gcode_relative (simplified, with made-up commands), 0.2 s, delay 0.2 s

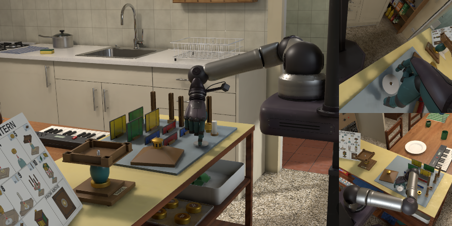R 437 -96 898, 0 1 -100, -33 94 1, 51, tips 15 2 125, 15 92 126, 6 44 75, -10 40 66, -22 39 60. Base. Camera -281 1506 1460, 45 -86 -26, -89 -46 -3

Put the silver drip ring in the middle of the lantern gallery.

G91 G1 X0.0 Y0.0 Z0.0 A0.0 B0.0 C0.0 S48.9
M100 (thumb) 0.1 -9.0 -0.1
M100 (index) 0.0 2.9 -0.6
M100 (ring) 1.2 0.1 0.5
